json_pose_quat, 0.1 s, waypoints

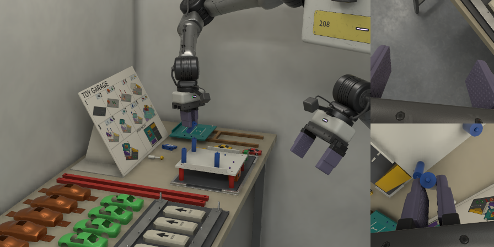R 324 -376 169, 0 10 -99, 100 1 0, 14. L 465 198 262, 54 -19 -82, -34 -94 0, 94. Base. Camera 1451 893 724, -62 -72 -31, -76 65 2
{"right": {"position": [0.324, -0.376, 0.169], "rotation": [0.038, -0.703, -0.710, -0.036], "gripper": 0.014}, "left": {"position": [0.465, 0.198, 0.262], "rotation": [0.050, 0.940, -0.165, 0.296], "gripper": 0.094}, "base": [0.000, 0.000, 0.000]}

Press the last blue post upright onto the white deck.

{"right": {"position": [0.304, -0.352, 0.188], "rotation": [0.129, -0.600, -0.784, -0.096], "gripper": 0.000}, "left": {"position": [0.465, 0.198, 0.261], "rotation": [0.051, 0.941, -0.163, 0.292]}, "base": [0.000, 0.000, 0.001]}
